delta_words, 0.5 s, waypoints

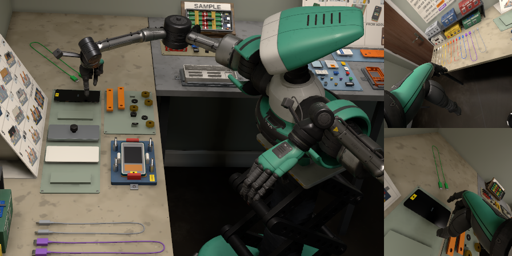R -247 1182 1871, 2 100 1, -11 -1 99, 55, tips 15 0 125, 21 96 126, 6 44 74, -11 46 114, -21 39 59. L 273 989 1174, -1 100 1, 88 0 47, 96, tips 15 12 123, 21 -106 124, 4 -106 125, -13 -107 122, -28 -104 102. Base. Camera 1247, 6 58 81, 100 -10 0

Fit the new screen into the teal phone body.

R left 7 down 32 away 13 cw 6 tipleft 1 open 1t500500500m500500500r500499500l499500499 L right 0 tipaway 0 B500500500
